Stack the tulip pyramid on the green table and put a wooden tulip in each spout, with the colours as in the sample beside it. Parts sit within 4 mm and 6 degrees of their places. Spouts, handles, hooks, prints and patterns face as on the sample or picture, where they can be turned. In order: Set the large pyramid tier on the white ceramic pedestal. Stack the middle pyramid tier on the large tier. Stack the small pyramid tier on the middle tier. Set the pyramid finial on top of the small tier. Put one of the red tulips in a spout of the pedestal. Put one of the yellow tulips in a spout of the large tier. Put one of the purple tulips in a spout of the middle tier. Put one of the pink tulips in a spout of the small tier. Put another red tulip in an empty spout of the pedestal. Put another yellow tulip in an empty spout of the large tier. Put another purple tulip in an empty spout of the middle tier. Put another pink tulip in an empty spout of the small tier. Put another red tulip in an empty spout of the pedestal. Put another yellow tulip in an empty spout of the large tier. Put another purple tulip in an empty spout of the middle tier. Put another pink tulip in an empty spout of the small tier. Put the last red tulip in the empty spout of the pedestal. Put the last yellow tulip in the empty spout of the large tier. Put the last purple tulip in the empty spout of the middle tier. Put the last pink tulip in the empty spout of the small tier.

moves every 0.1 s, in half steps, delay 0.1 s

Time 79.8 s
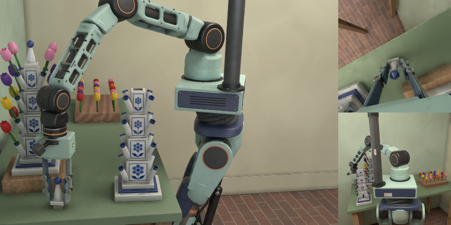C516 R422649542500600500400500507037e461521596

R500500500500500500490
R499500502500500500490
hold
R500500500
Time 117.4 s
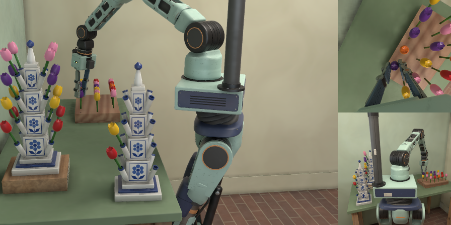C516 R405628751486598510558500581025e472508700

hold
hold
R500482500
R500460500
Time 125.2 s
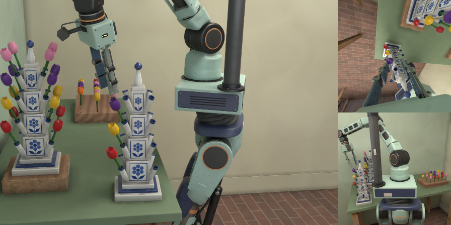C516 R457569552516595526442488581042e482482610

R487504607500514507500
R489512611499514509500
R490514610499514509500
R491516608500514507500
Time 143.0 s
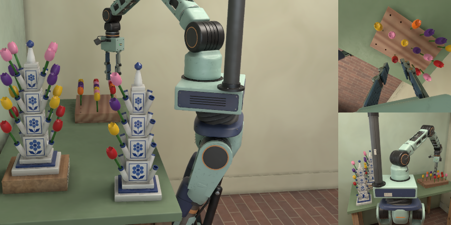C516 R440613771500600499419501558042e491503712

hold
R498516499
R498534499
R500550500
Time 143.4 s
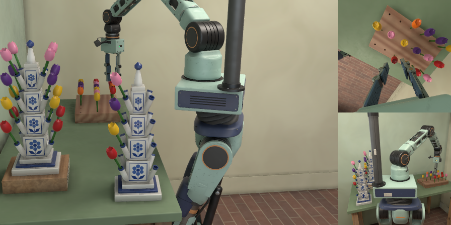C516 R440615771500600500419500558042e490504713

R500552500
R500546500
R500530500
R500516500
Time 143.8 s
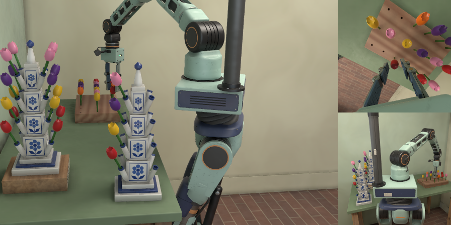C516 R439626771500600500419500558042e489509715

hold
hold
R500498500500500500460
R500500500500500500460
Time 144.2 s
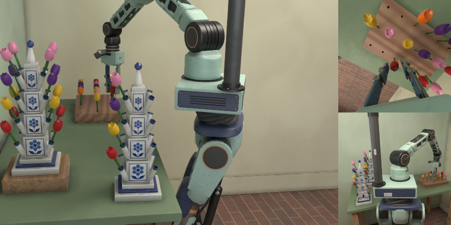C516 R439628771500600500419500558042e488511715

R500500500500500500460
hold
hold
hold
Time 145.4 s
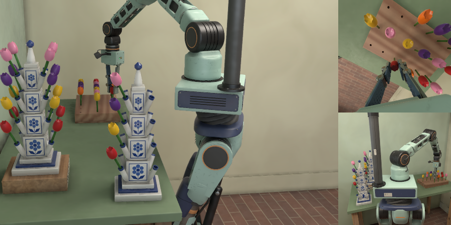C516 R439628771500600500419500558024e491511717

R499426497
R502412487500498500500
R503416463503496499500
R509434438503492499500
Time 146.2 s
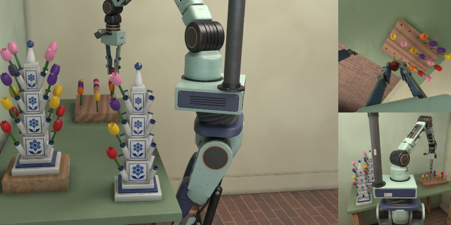C516 R442603755499600504415497553024e498485701

R515484394506488499500
R516484392504488498500
R516486392504488498500
R516488395504488498500
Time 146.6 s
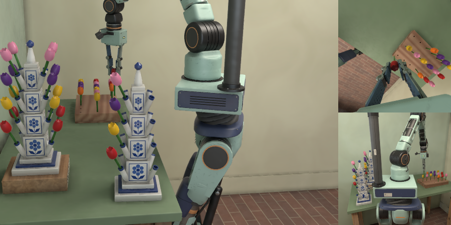C516 R445599732499600509411495545024e503473685

R516488395504488498500
R515488394504488498500
R515488394504488498500
R516488392504490498500
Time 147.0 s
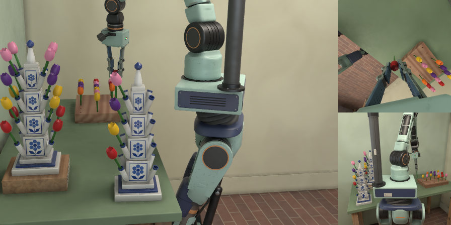C516 R449595706499599514407494535024e507465670

R516488395504490498500
R516490395505488496500
R515490394505488496500
R516488392504488498500
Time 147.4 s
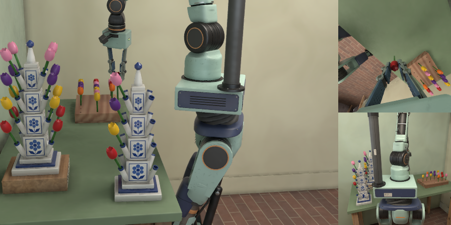C516 R452593685499598518404494528024e513461657

R519488392504488498500
R520490393504488498500
R519492394504490498500
R522492394504490498500
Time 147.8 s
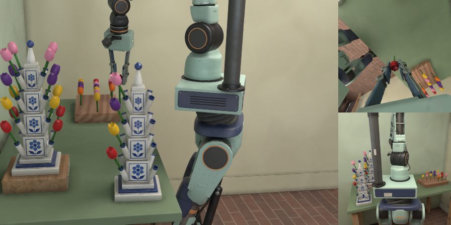C516 R457590659498597523402494518024e519459647

R526492394504488498500
R533492396504488498500
R539494398503488499500
R545498400503488499500
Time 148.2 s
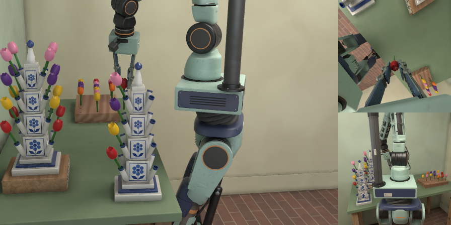C516 R463588636497596527401494509024e522459643

R554500404502488501500
R558500409502488501500
R566502414501486503500
R571506418501486503500e476504493
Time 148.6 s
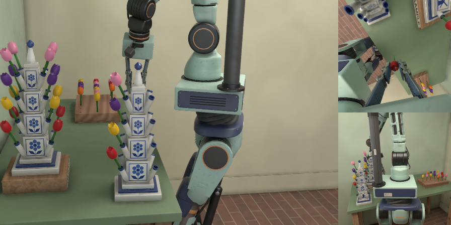C516 R475588616492595530400492499024e522459640

R575508418501486506500
R573510419499488504500
R572512416501488503500
R566514412502486504500
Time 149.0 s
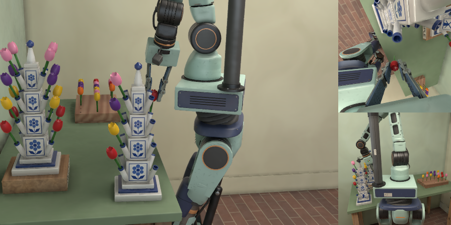C516 R488589601485594531401487489024e515460637

R551514404503486507500
R539512398501486506500
R526512394501486506500
R516514395503486507500
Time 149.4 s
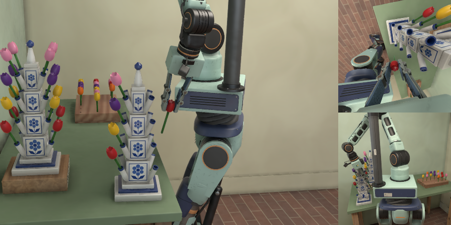C516 R502592578476592531404483478024e498469618

R510518393503486507500
R504526399503486507500
R496538415503486507500
R488546436501488506500
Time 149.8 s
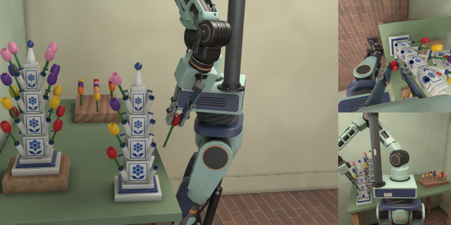C516 R505596555469590531408479468024e494482597

R484544470499492504500
R487530494499494502500e489520488
R493514503
hold
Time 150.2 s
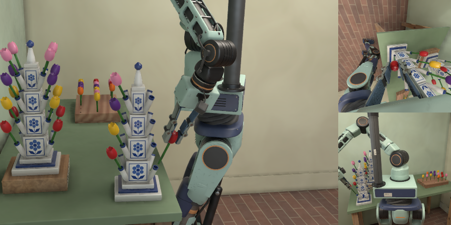C516 R503605547464588530411477461024e494491587

hold
R498508503502502501500
R493516507503502502500
R490520508
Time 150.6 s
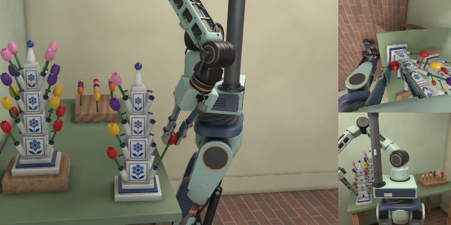C516 R502606547464588531411477462024e493492587

R492520509
R489526509
R489530509
R489530509
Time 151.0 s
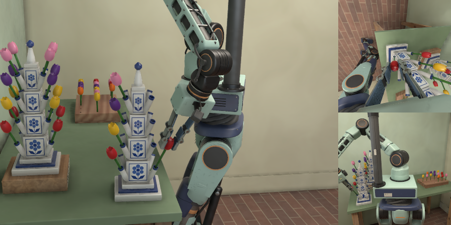C516 R500611549463587532411476461024e492494585

R490524508
R494514505
hold
hold
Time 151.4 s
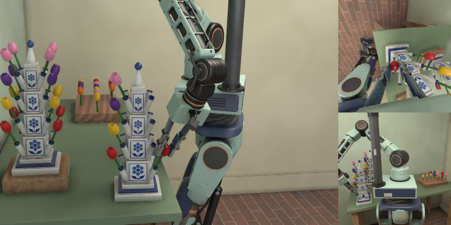C516 R498616551463588532411477462024e491496584

hold
R500500500500500500517
hold
hold
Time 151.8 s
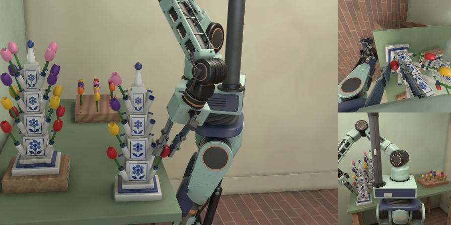C516 R498616551463588532411476462033e491496584

hold
hold
hold
R507482493
R515462489
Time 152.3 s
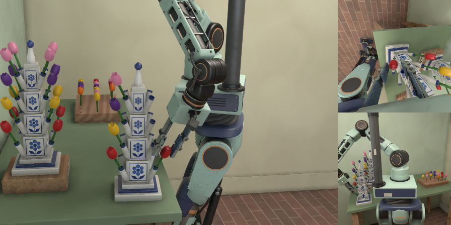C516 R498616551463588532411476462042e491496584

R523444491
R525436505498502499500
R523438537498506496500
R517446575497510493500e499440572
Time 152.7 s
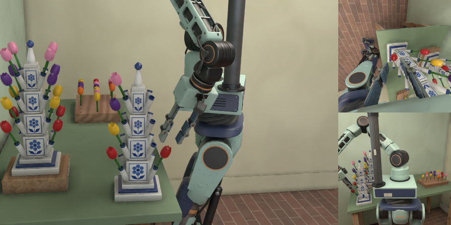C516 R502605549464588531410477462042e494490588

R508460598497512493500e499436587
R502470606497512493500e509436593
R495476610498512492500
R486478609498512492500
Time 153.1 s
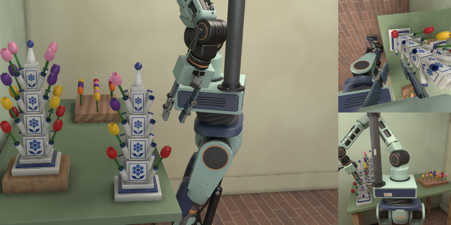C516 R504595572471591531406480471042e495475607

R470480603498514492500
R454480599498514492500
R434482588500512490500
R422484578498512492500
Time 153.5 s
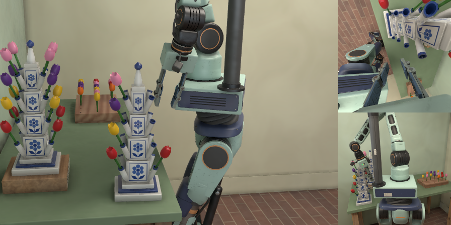C516 R496591594480593531403486480042e507463630

R414486572498514492500
R416488573499512494500
R419492575498510496500
R422496582497510498500
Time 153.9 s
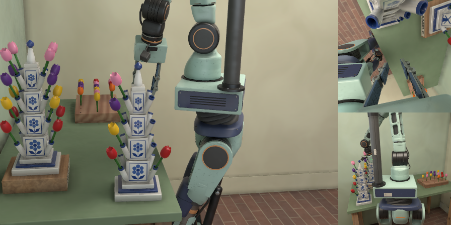C516 R481588608488595530401491489042e520459639

R428500587497510498500
R435504591496510499500
R443506597496510499500
R450506601494510501500
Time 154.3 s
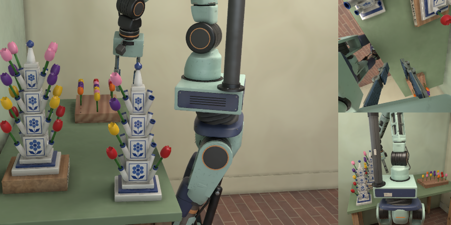C516 R463589629494596527400494498042e521459642

R455510600494508501500
R460512604494508501500
R461512607494510501500
R462512605493510503500
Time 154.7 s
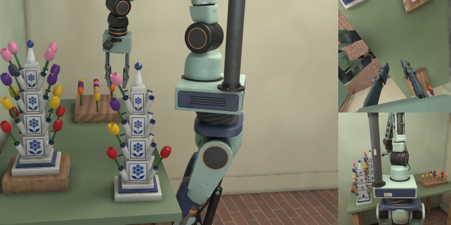C516 R454591651496598522400495505042e517459647

R462514605493510503500
R465514607494510501500e467514562
R464514609494510501500
R464514609494510501500
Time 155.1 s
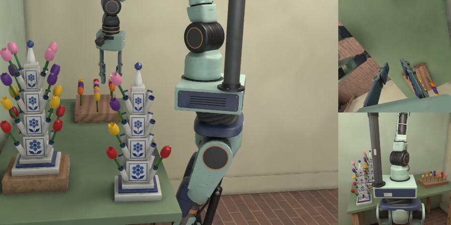C516 R447593671497599517401495512042e511461658

R464514606494508501500
R465516604494508501500
R465516607493510500500
R466516605493510500500
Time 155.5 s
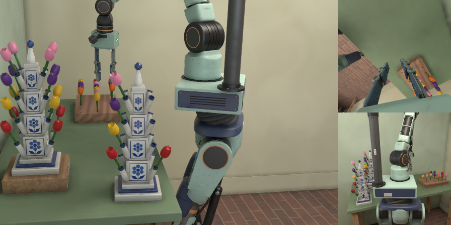C516 R438597698498599510402496521042e504467674

R467518604494510501500
R466520603494510501500
R465524604496510499500
R468530599494510498500
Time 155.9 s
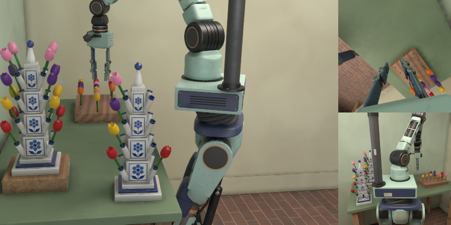C516 R431601721499600505404498528042e498477690

R470544589494510501500
R477554572496508502500
R487552544497506501500
R492540519
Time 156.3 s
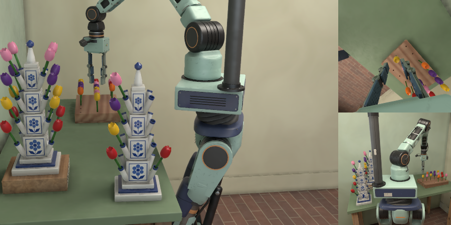C516 R426609737500600500406500534042e492492704

R496520502
hold
R501500498
hold
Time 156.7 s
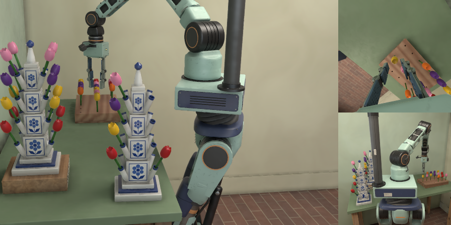C516 R425614740500600500406500535042e490496706

R500502500
R500516500
R500532500
R500548500
R500552500
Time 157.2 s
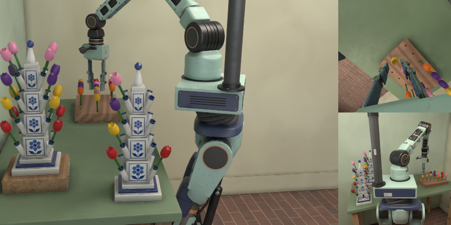C516 R425618740500600500406500535042e489498707

R500546500
R500532500
R498516499
hold
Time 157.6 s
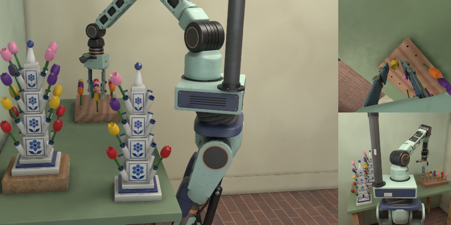C516 R425628740500600500406500535042e486503709

hold
R500500500500500500460
R500500500500500500460
R500500500500500500460
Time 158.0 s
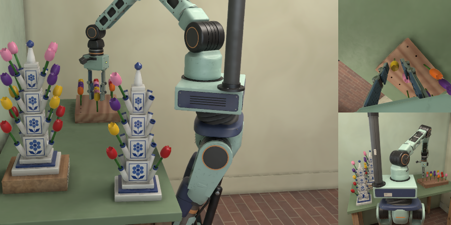C516 R425628740500600500406500535040e486503709

R500500500500500500464
hold
hold
hold
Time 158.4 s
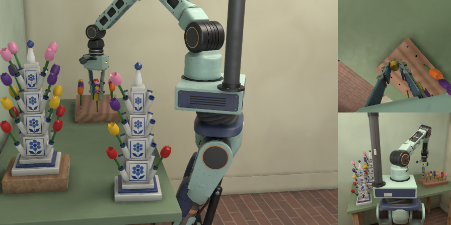C516 R425628740500600500406500535025e486503709

hold
hold
hold
Re509506508
Re516510516
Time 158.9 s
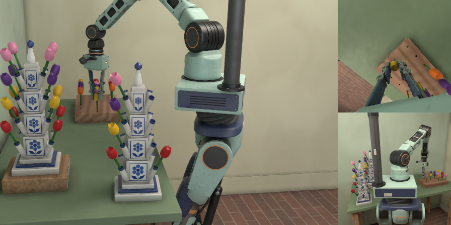C516 R425628740500600500406500535024e486503709

Re516510519
R502492501
R500476500
R500452500
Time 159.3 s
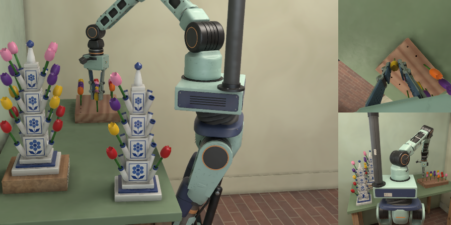C516 R425628740500600500406500535024e489504712

R501426498
R503414488500498500500
R509418465503494499500
R517432439504492501500
